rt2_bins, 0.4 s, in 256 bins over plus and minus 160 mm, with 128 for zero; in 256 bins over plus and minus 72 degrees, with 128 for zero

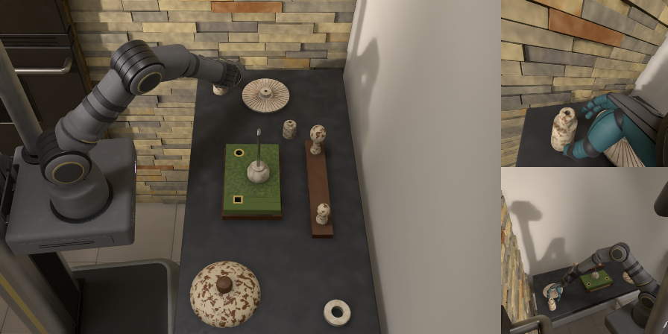R 438 390 60, -32 39 -86, 76 64 0, 55, tips 13 5 105, 20 73 106, 5 73 105. Base. Camera 383 -779 1134, 7 61 -79, 99 -11 0

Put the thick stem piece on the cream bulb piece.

0 119 139 103 128 128 128 111 128 131 128 128 124 128 128 123 128 128 128 128
